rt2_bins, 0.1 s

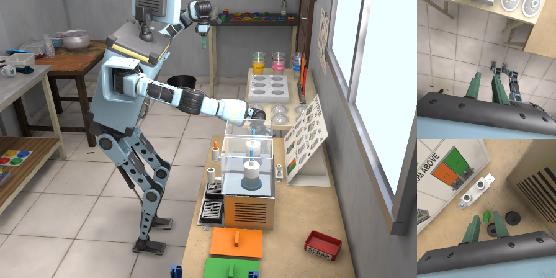R 685 -284 76, 22 -13 -97, -50 -87 0, 29. L 333 318 419, 0 0 -100, 0 -100 0, 25. Base. Camera 666 -1913 1109, -13 86 -50, 99 13 -3

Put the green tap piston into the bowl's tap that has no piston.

0 128 128 127 128 128 128 187 128 128 128 128 128 128 196 128 128 128
